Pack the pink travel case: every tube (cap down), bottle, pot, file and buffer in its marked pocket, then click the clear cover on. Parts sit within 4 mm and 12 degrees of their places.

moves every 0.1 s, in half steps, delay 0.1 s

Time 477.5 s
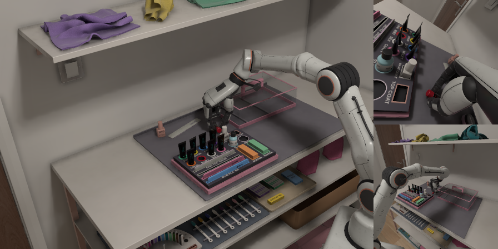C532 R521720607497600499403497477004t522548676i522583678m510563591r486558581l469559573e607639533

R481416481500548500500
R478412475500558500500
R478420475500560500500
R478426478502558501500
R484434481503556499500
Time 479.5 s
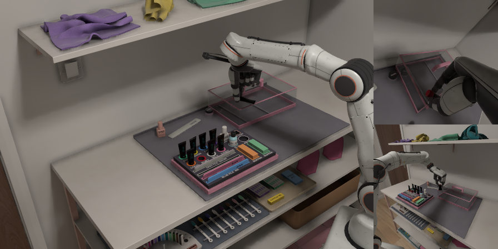C532 R545693618499600502547499588004t522548676i522583678m510564589r486560580l469559572e609627511

R513532506500512496500
R504518500
hold
hold
Rt502518495i503481494r499501499
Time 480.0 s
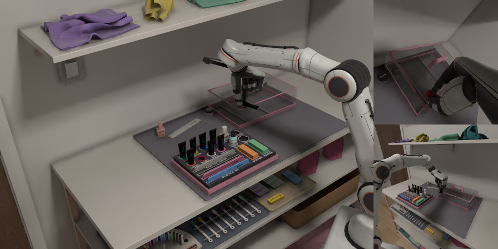C532 R547699619501600502554498584004t522548676i522583678m510564589r486560580l469559572e606630515

Rt501508498i501492498r500501500
Rt500499500i500501500r500499500
R503498499r500499500
Rt500499500i500501500
Rt500498500i500502500
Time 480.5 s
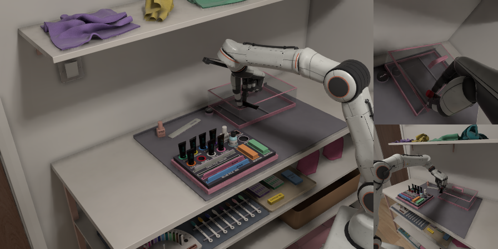C532 R547699619502600502554497584007t522546677i522585679m510564589r486559580l469559572e606630515

Rt500496500i499504500
Rt500491499i499510499m500497505r500500505l501498505
Rt500494500i499508500m500499505r500499505l500498504
Rm499499510r500498510l501498508
Ri500501500m499500506
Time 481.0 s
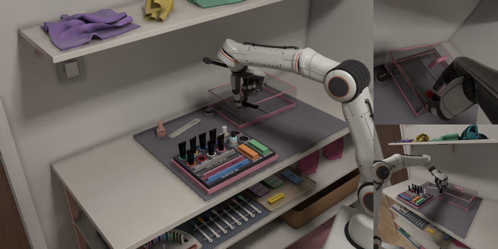C532 R547699619502600502554497584019t521538676i521595678m510562594r486558585l469557577e606630515

Rr500499506l500500504
Rm500500503r500500503l500500502
R507478497499502502500m500500503r500500503l500500502
R514452492495506504500m500500503
R543452475486522512500m500500503l501499502
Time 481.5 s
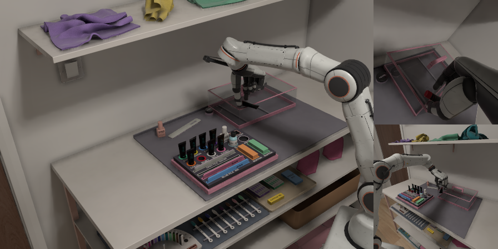C532 R548696619501600501555498583019t521538677i522595678m509562601r486557593l469556583e606630515

R578480456472540523500m500500503
R582500456464550532500m500500503
R565506467466552538500
R543514479469554540500
R529516487472554542500
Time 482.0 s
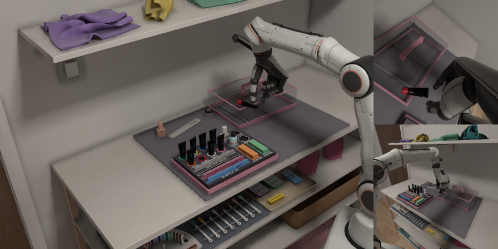C532 R563692609470594483578535552019t522538677i522595678m509561605r486557594l470555585e616626513

R520518494478554545500
R518520494482552545500
R514520492488552547500
R512520491494554548500
R512520488501554549500
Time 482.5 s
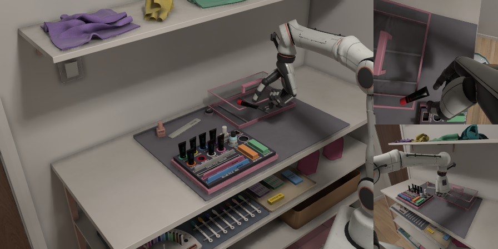C532 R565696608427568496568573505019t522538677i522595678m509561605r486557594l470555585e626623510

R511520486506554548500
R508522484510554546500
R505522484514554546500
R506520487514548539500
R507518488513538529500
